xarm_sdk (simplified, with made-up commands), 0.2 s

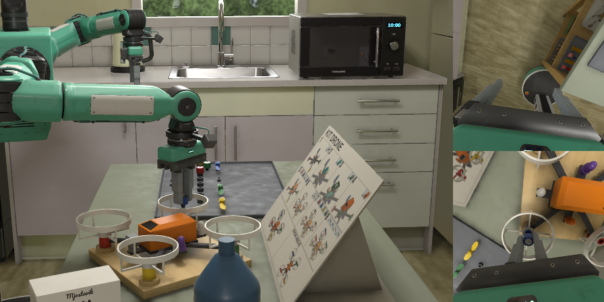R 410 -630 889, -1 0 -100, -79 -62 0, 21. L 417 276 1023, 0 0 -100, 0 -100 0, 110. Base. Camera 158 -2013 1341, 24 94 -24, 97 -25 -1
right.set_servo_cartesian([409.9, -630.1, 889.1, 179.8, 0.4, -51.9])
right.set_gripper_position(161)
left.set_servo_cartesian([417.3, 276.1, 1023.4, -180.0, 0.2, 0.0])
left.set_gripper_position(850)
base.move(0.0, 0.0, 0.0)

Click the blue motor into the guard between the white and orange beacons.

right.set_servo_cartesian([409.8, -630.4, 882.9, 179.8, 0.4, -51.9])
right.set_gripper_position(66)
left.set_servo_cartesian([417.3, 276.0, 1023.4, -180.1, 0.1, 0.0])
base.move(-0.1, 0.2, 0.0)
